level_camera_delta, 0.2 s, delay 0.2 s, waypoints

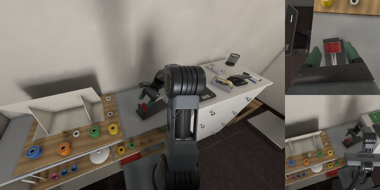R 15 534 473, -53 77 -35, -58 -3 81, 70. Base. Camera 658, 0 71 71, 100 0 0

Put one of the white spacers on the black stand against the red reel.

R482480519519479504500 B500500500
